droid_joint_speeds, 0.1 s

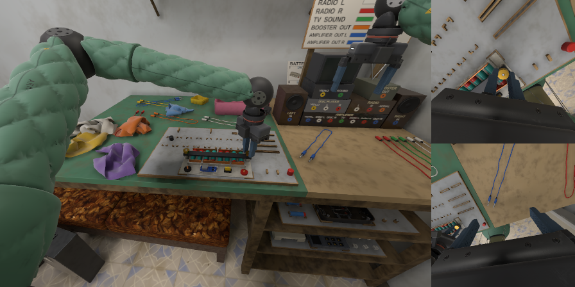R joints 100 52 -70 102 -78 115 -126, 727 -307 1087, 0 0 -100, 0 -100 0, 110. L joints 113 30 -105 119 106 -78 39, 612 -6 881, 0 0 -100, -72 -69 0, 22. Torso joints 455. Base. Camera 149 16 1231, 80 17 -57, 21 -98 0

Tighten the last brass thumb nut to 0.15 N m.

[0.00, 0.00, 0.00, 0.00, 0.00, 0.00, 0.00, 0.00, -0.21, 0.04, 0.23, -0.02, -0.11, -0.20, -2.07, 1.00, -0.003, 0.000, 0.000, 0.00]
